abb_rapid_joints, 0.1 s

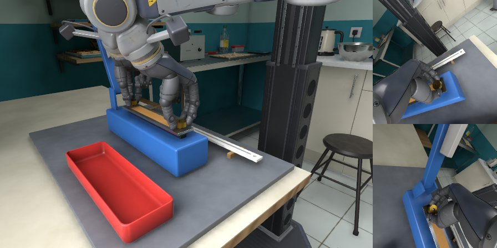R joints -43 73 83 41 -98 -109 137, 504 -101 114, -1 0 -100, -74 -67 0, 17, tips 15 29 124, 24 61 125, 6 62 125, -10 40 62, -21 39 57. L joints 6 73 -82 35 97 -110 -141, 503 99 113, 0 0 -100, 99 14 0, 17, tips 15 -30 124, 24 -64 125, 6 -62 125, -10 -40 63, -21 -39 56. Torso joints 715. Base. Camera 773 451 286, -59 -72 -38, -77 64 -1
T_ROB_R: MoveAbsJ [-42.6,72.5,83.2,41.0,-97.8,-109.3,137.1], vmax, fine, tool0;
T_ROB_R: g_MoveTo 17.4;
T_ROB_R: Set_thumb [15.4,29.3,123.9];
T_ROB_R: Set_index [24.2,61.1,125.1];
T_ROB_R: Set_middle [6.0,62.4,124.7];
T_ROB_R: Set_ring [-9.7,40.1,62.4];
T_ROB_R: Set_little [-20.5,38.8,56.5];
T_ROB_L: MoveAbsJ [6.4,73.1,-82.2,35.3,96.7,-110.0,-140.8], vmax, fine, tool0;
T_ROB_L: g_MoveTo 17.4;
T_ROB_L: Set_thumb [14.5,-30.4,123.9];
T_ROB_L: Set_index [23.7,-63.8,125.3];
T_ROB_L: Set_middle [5.7,-61.8,125.2];
T_ROB_L: Set_ring [-9.9,-39.8,62.6];
T_ROB_L: Set_little [-20.6,-39.1,56.3];
Set_torso [715.1];
Set_base [0.0,0.0,0.0];

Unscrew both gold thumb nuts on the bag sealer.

T_ROB_R: MoveAbsJ [-54.1,67.1,78.1,55.0,-99.0,-99.5,110.1], vmax, fine, tool0;
T_ROB_R: g_MoveTo 2.4;
T_ROB_R: Set_thumb [16.4,43.3,119.9];
T_ROB_R: Set_index [23.1,55.3,123.5];
T_ROB_R: Set_middle [6.2,55.7,122.7];
T_ROB_R: Set_ring [-9.7,40.1,60.2];
T_ROB_R: Set_little [-20.5,38.8,53.5];
T_ROB_L: MoveAbsJ [16.1,69.2,-76.8,44.8,99.2,-101.1,-115.9], vmax, fine, tool0;
T_ROB_L: g_MoveTo 2.8;
T_ROB_L: Set_thumb [16.5,-42.4,120.9];
T_ROB_L: Set_index [22.6,-56.8,123.3];
T_ROB_L: Set_middle [5.5,-56.5,123.1];
T_ROB_L: Set_ring [-10.0,-39.8,60.3];
T_ROB_L: Set_little [-20.1,-39.8,54.9];
Set_base [0.0,-0.1,0.0];
